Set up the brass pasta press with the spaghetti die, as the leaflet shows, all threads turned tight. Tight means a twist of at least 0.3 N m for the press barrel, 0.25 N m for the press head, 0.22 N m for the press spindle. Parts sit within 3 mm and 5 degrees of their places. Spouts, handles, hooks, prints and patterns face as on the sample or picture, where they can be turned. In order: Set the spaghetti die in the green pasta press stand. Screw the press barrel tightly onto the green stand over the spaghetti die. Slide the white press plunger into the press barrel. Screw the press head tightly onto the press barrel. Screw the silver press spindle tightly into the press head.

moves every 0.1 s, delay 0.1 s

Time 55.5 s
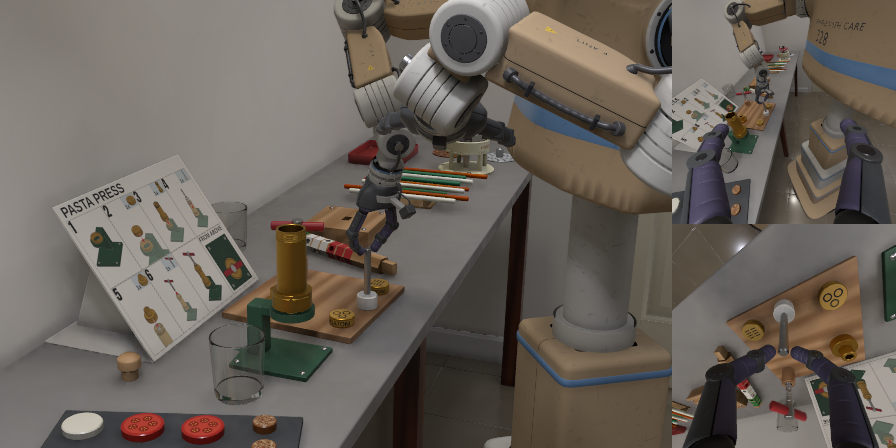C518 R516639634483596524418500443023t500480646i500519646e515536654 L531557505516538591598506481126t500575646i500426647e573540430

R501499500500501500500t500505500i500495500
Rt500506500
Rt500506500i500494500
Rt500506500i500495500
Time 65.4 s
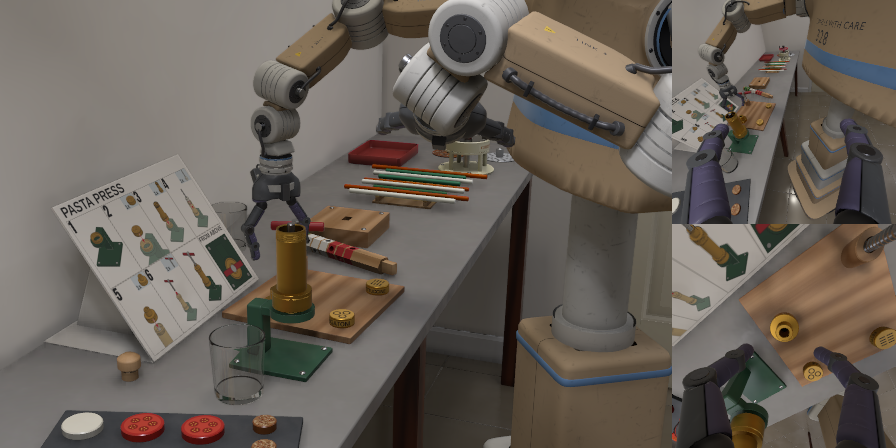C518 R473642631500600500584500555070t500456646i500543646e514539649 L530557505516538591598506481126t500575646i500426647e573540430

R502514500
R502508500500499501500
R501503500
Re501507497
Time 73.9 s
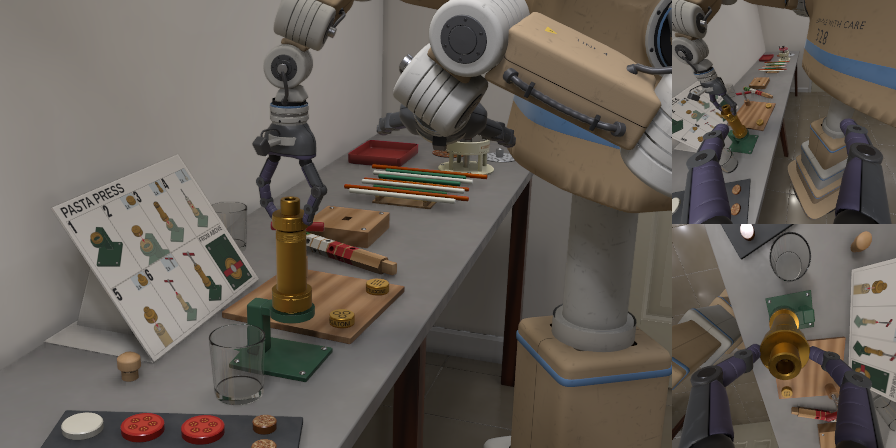C518 R482607584500600500418500557051t500467646i500534646e512512624 L531557504516538591598506481126t500575646i500426647e573540430

R501504502
R501503502
R502498502
hold
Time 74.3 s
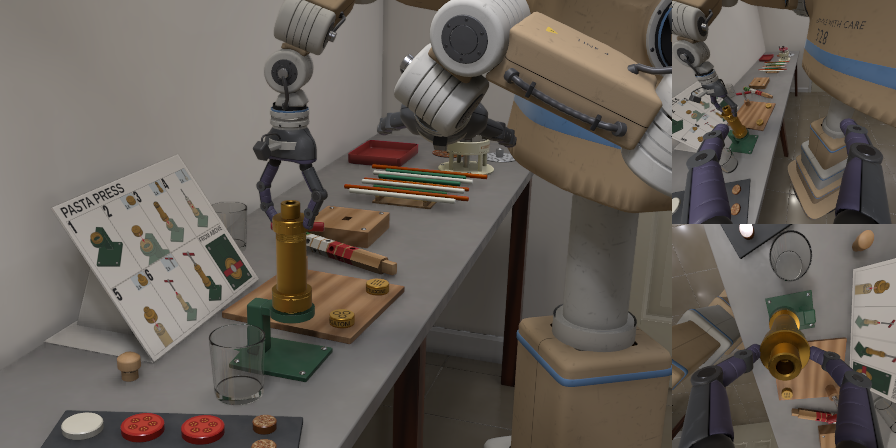C518 R482608584500600500418500557051t500467646i500535646e512513624 L531557504516538591598506481126t500575646i500426647e573540430

hold
hold
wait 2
R501498501500511500500
R501498501500524500500
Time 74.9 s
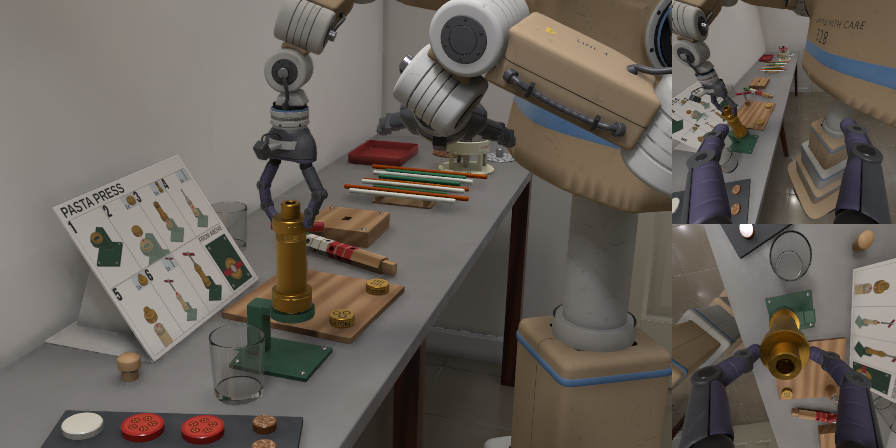C518 R482608584500600500419500559051t500467646i500534646e512513624 L531557504516538591598506481126t500575646i500426647e573540430

R501499501500538500500
R501499501500549500500
R501499501500554500500
R501499502499555500500
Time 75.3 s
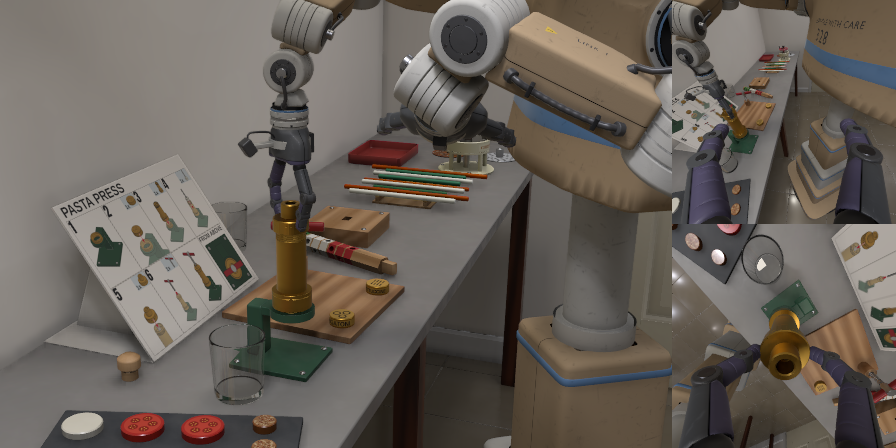C518 R482608584500600500468500595051t500467646i500534646e511517625 L531557504516538591598506481126t500575646i500426647e573540430

R501499502499554500500e499506499
R501499502500553500500e500501496
R501499502500554500500e500502496
R501499502500554500500e501500496
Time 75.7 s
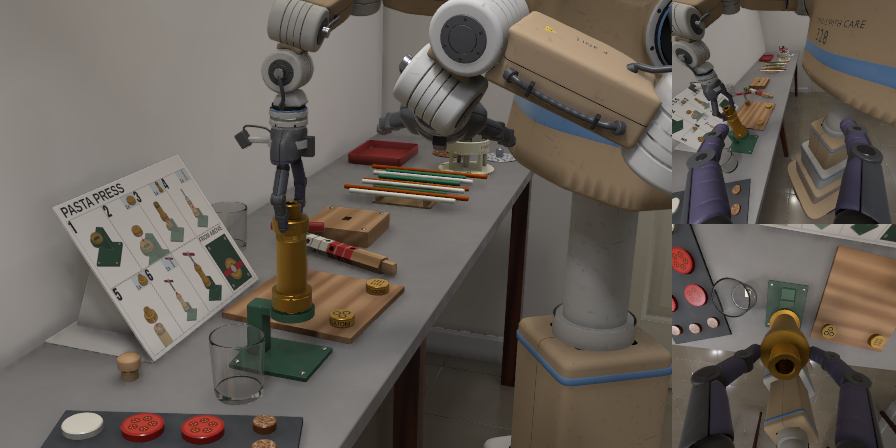C518 R481608584500600500548500588051t500467646i500534646e511518626 L531557504516538591598506481126t500575646i500426647e573540430

R501499502500554500500
R501498502500555500500e500502497
R501499502499554500500e500499497
R501499502500554500500e500500498
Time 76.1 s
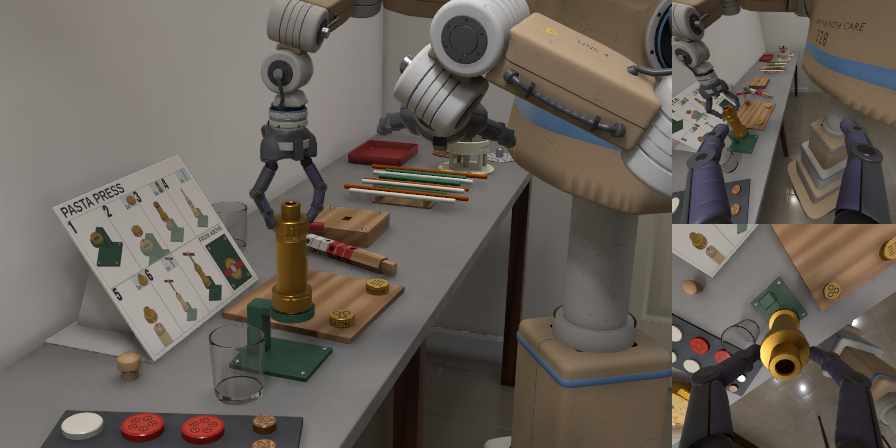C518 R481608584500600500594500534051t500467646i500534646e511519626 L531557504516538591598506481126t500575646i500426647e573540430

R502499502500555500500e500502497
R502499502500556500500e500501498
R502499502500555500500e500501498
R502499502500555500500e500501498
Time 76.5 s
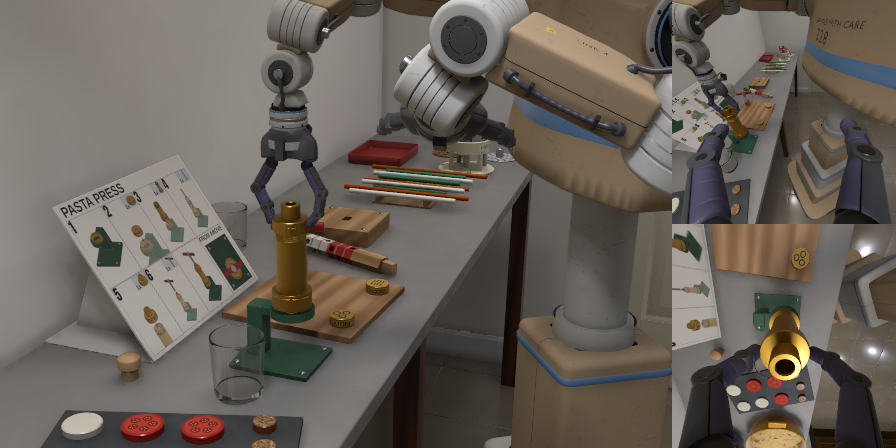C518 R481608584500600500589500454051t500467646i500534646e511519626 L531557504516538591598506481126t500575646i500426647e573540430

R502499502500554500500e500501498
R502499502500555500500e500501498
R502499502500554500500e500501498
R502499502500555500500e500502498
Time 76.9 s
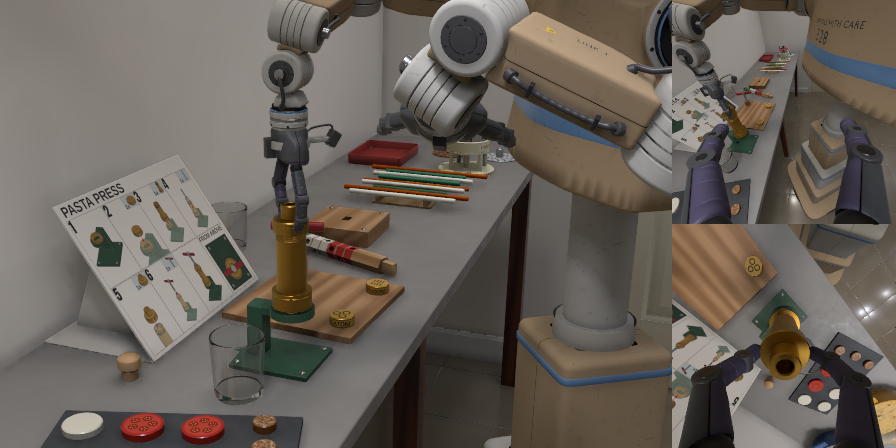C518 R482608585500600500517500401051t500467646i500534646e511519626 L531557504516538591598506481126t500575646i500426647e573540430

R502499502500555500500e500501498
R502498502500554500500e500500498
R502499501500554500500e500501497
R502499501499555500500e500501498
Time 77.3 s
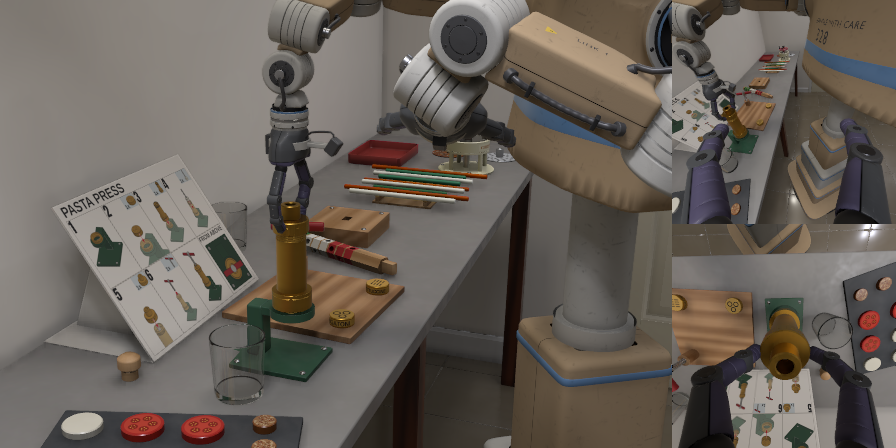C518 R482608585500600500439500421051t500467646i500534646e511519626 L531557504516538591598506481126t500575646i500426647e573540430

R502498501499555500500
R502499501500551500500e500505496
R502499502500531500500
hold
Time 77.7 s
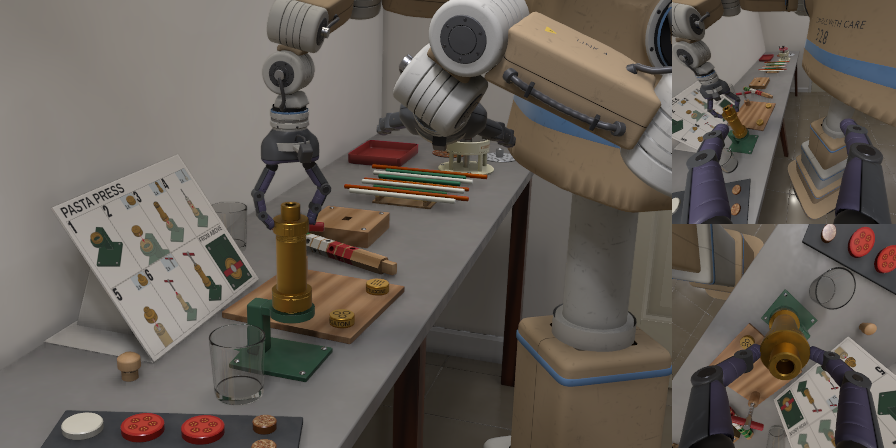C518 R482608584500600500402500479051t500467646i500534646e511520626 L531557505516538591598506481126t500575646i500426647e573540430

R502498502500502500500
hold
hold
R501499502t500519495i500471491
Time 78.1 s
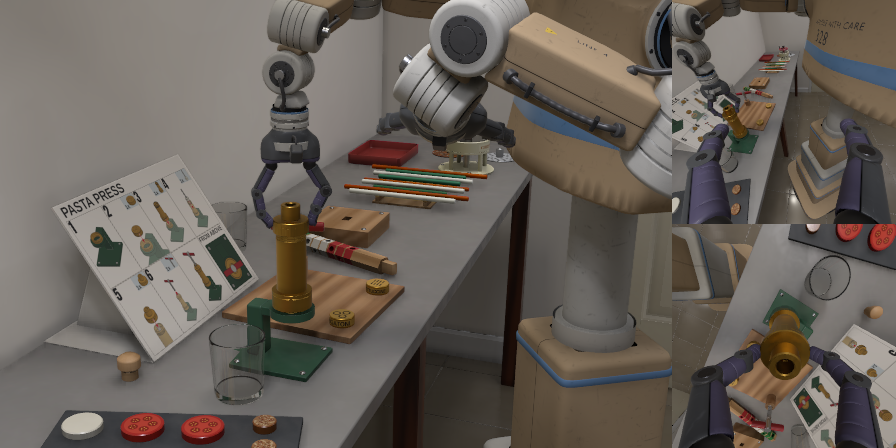C518 R482608584500600500401500489051t500467646i500534646e511520626 L530557504516538591598506481126t500575646i500426647e573540430

Rt500506499i500490498
R501499502500497500500t500499500i500501500
R500499502500491500500t500497500i500503500
R500499501500474500500t500495500i500504500
R501499502500457500500t500495500i500505500
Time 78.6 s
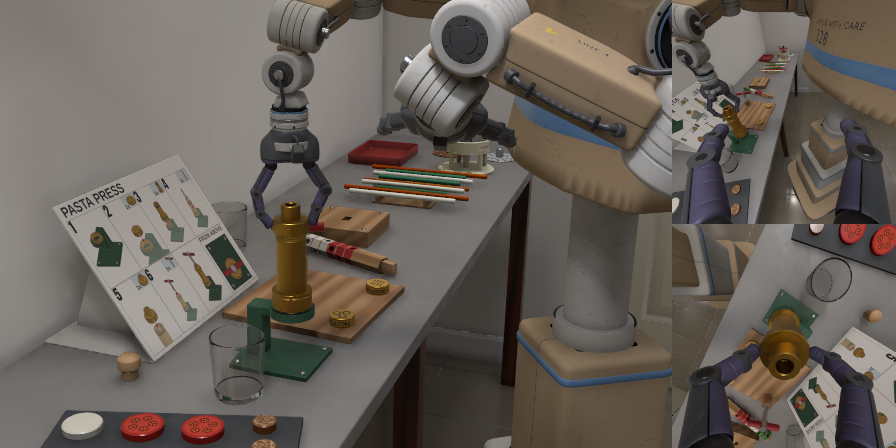C518 R482608584500600500402500482055t500464646i500536646e511520626 L531557504516538591598506481126t500575646i500426647e573540430

R502499502500450500500t500495500i500503500
R502499501500450500500t500498500
R502499501499448500500e502489494
R502498502499448500500
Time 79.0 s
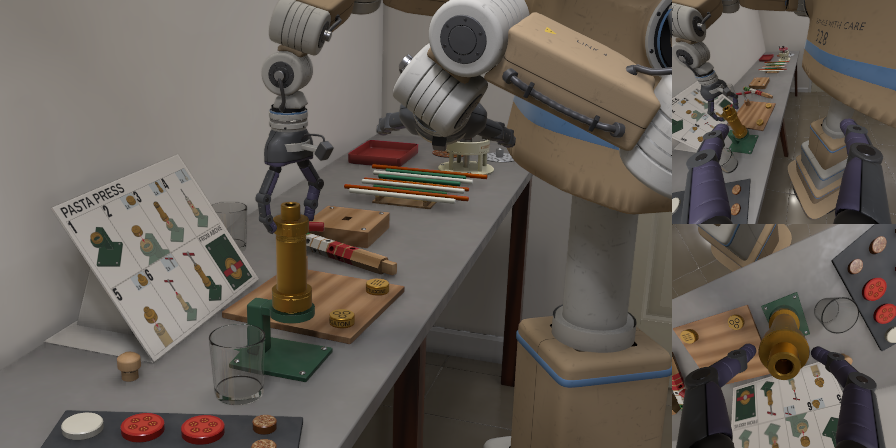C518 R482609584500600500445500417065t500459646i500540646e512515624 L531557504516538591598506481126t500575646i500426647e573540430

R502498502500450501500
R501499501500449501500
R501499501500449500500e501499495
R501499502500450500500e500503497
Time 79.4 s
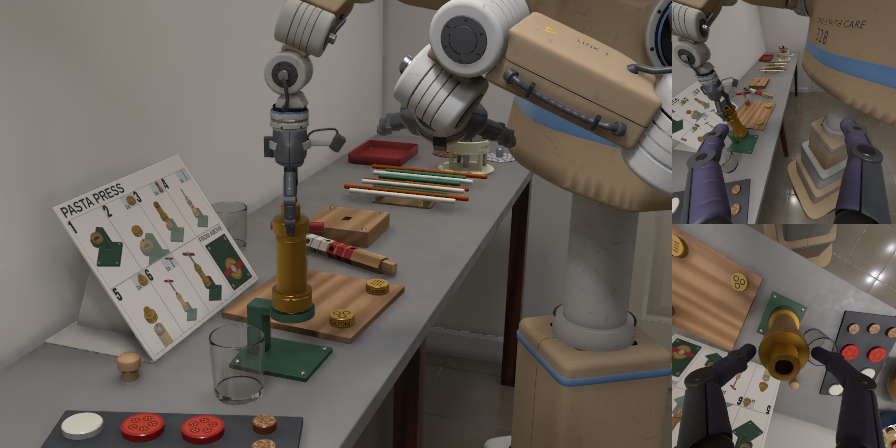C518 R482608584500600500519500402064t500459646i500540646e512512623 L531557504516538591598506481126t500575646i500426647e573540430

R502499502500449500500e500502498
R502498502500449500500e500501497
R501499502500449500500e500502497
R501499502500448500500e500502497
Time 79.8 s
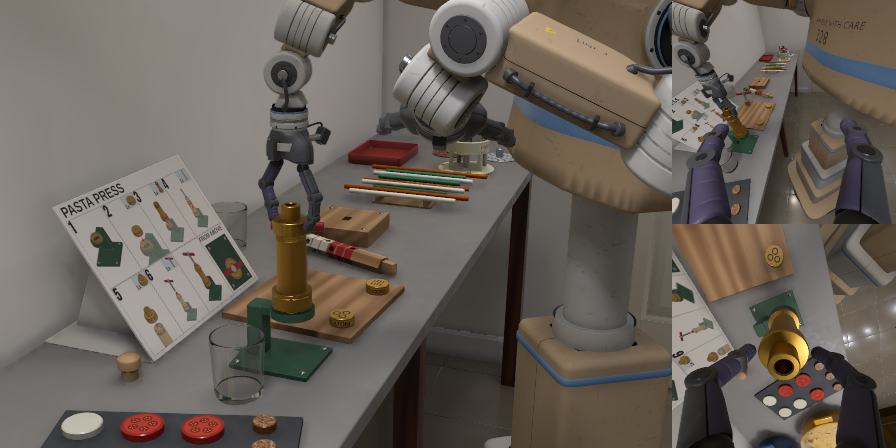C518 R482608584500600500582500443064t500459646i500540646e512512623 L531557504516538591598506481126t500575646i500426647e573540430

R502499501500448500500e500502497
R501499501500449501500e500501497
R501499502500449501500e499504498
R502498502500448500500
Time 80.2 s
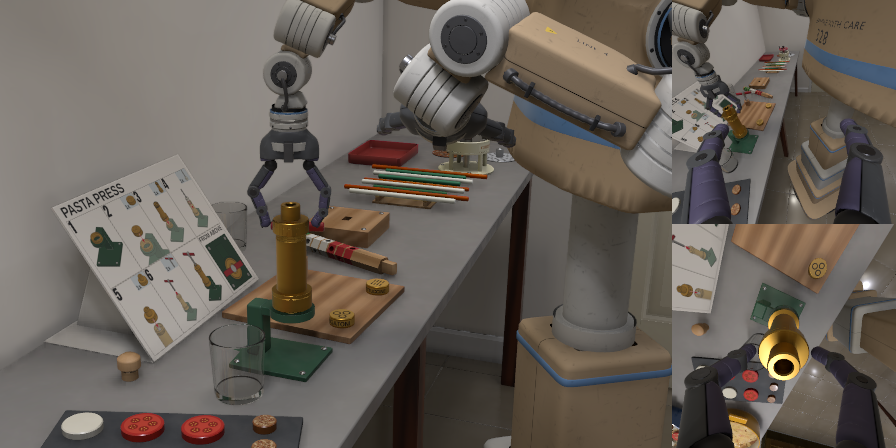C518 R482609584500600500598500518064t500459646i500540646e512512623 L531557504516538591598506481126t500575646i500426647e573540430

R502499502500449500500e500501497
R501499501500448500500e500503498
R501499502500448500500
R501498502500449500500e500501497
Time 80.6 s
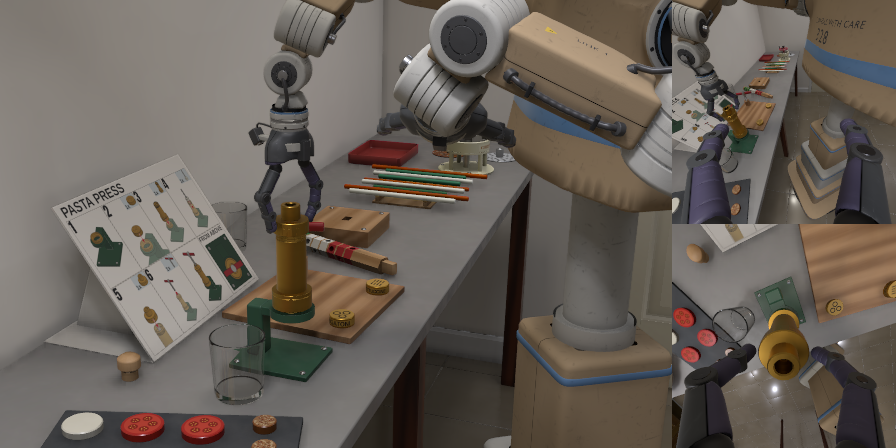C518 R482609584500600500557500582064t500459646i500540646e513511623 L531557504516538591598506481126t500575646i500426647e573540430

R502498501500449500500e499504499
R502499502500448500500
R501499502500448500500e500502498
R501499501500448500500e500503499
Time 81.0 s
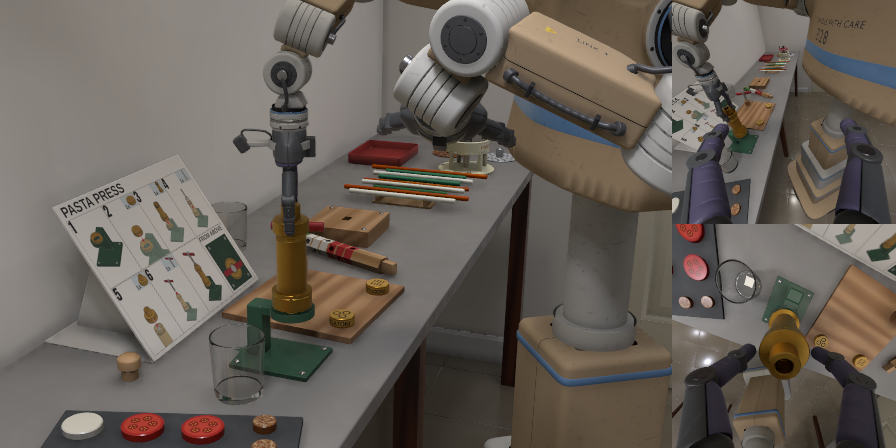C518 R482608584500600500482500598064t500459646i500540646e512512623 L531557504516538591598506481126t500575646i500426647e573540430

R502500502500449500500
R501499502499453500500e501497496
R501498501499471500500
R502498502500490500500
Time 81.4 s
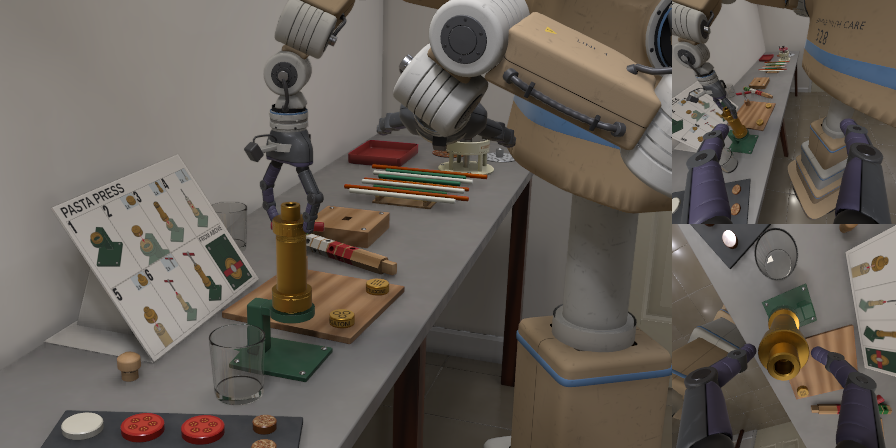C518 R482609584500600500422500563064t500459646i500540646e513510623 L531557504516538591598506481126t500575646i500426647e573540430

hold
hold
R501499501t500505500i500495500
hold
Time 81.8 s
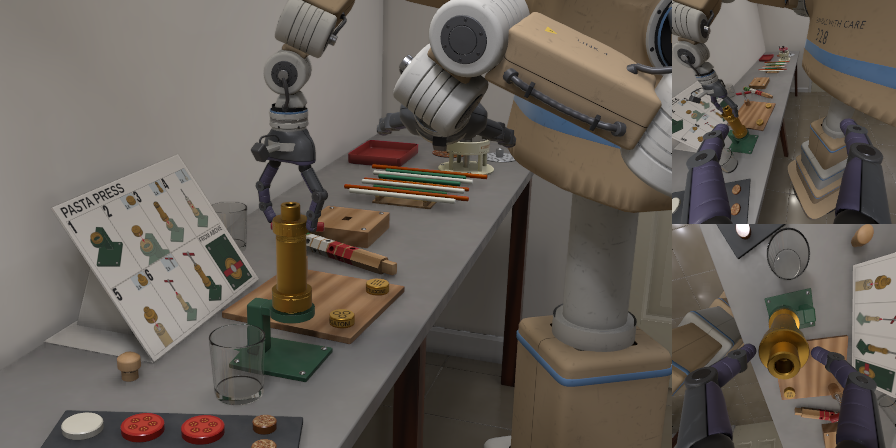C518 R482608584500600500420500560063t500460646i500540646e513510622 L531557504516538591598506481126t500575646i500426647e573540430

R502499502500501500500t500505500i500495500
R502499502500503500500t500505500i500495500
R501499502500509500500t500505500i500499500
R501499502500517500500t500503500i500495500
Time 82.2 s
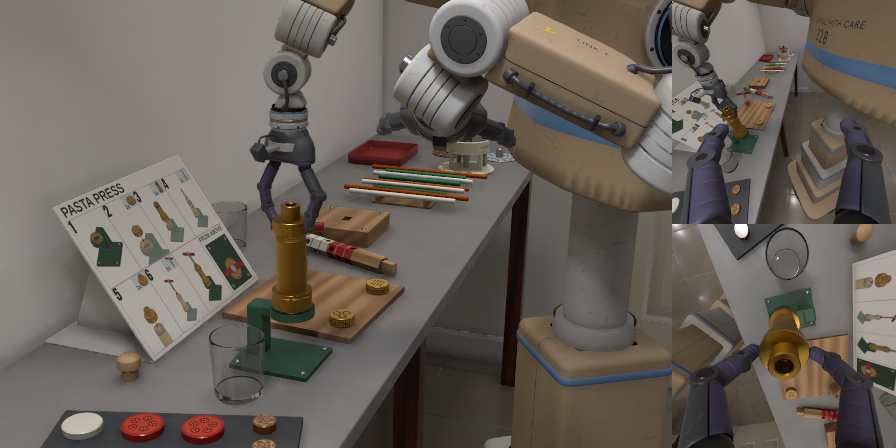C518 R482608584500600500424500565054t500465646i500536646e513511622 L531557504516538591598506481126t500575646i500426647e573540430

R501499502500533501500t500508499i500486498
R501499502500547501500t500514497i500478495
R501499502499553500500t500516496i500476494
R501499501499553500500t500518496i500476494
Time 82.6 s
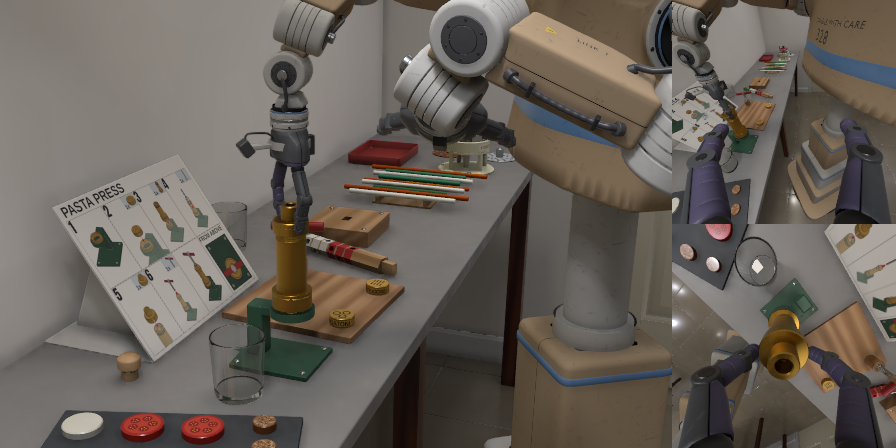C518 R482609584500600500477500597051t500465646i500533646e512514625 L531557504516538591598506481126t500575646i500426647e573540430

R502499501500554500500
R502499501500554500500
R501499502500554500500e499509498
R501499502500554500500e500504496
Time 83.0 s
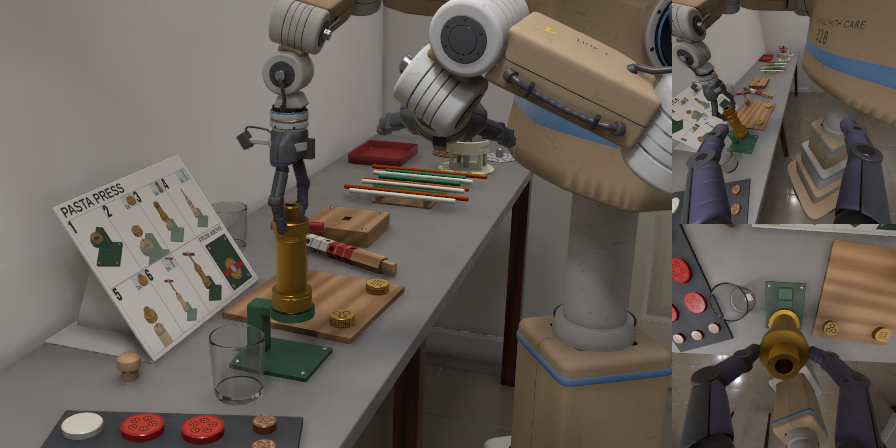C518 R482609584500600500546500589051t500466646i500534646e511518626 L531557504516538591598506481126t500575646i500426647e573540430

R502499502500555500500e500502497
R502499502500554500500e500502497
R501499502500555500500e500501497
R501499502500555500500e500502497
